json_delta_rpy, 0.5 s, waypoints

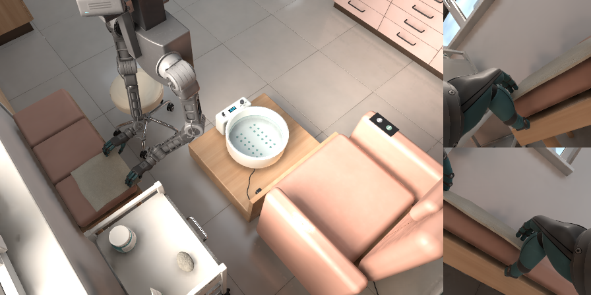R 405 -60 53, 68 0 -73, 73 -1 68, 75, tips 15 1 124, 21 92 125, 4 91 126, -12 93 122. L 415 165 51, 67 9 -73, -73 -10 -68, 75, tips 15 -1 124, 21 -92 125, 4 -91 125, -12 -93 122. Base. Camera 525 1078 1796, -31 -37 -87, -75 66 -1

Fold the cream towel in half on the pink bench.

{"right": {"position": {"x": -1.3, "y": -0.7, "z": 5.0}, "rotation": {"roll": 0.1, "pitch": -0.1, "yaw": 0.2}, "grip": 0.79, "thumb": {"thumb_x": 0.1, "thumb_y": -0.4, "thumb_z": 0.7}, "index": {"index_x": 0.0, "index_y": 0.6, "index_z": 0.0}, "middle": {"middle_x": 0.0, "middle_y": 1.9, "middle_z": -0.2}, "ring": {"ring_x": 0.0, "ring_y": -0.2, "ring_z": 0.0}}, "left": {"position": {"x": -1.6, "y": 0.1, "z": 3.7}, "rotation": {"roll": 0.0, "pitch": 0.3, "yaw": 0.1}, "grip": 0.79, "thumb": {"thumb_x": 0.1, "thumb_y": 0.1, "thumb_z": -0.5}, "index": {"index_x": 0.0, "index_y": -0.1, "index_z": 0.4}, "middle": {"middle_x": 0.0, "middle_y": -0.3, "middle_z": 0.0}, "ring": {"ring_x": 0.0, "ring_y": 0.2, "ring_z": 0.0}}, "base": {"forward": 0.0, "left": -0.1, "turn_left": 0.0}}
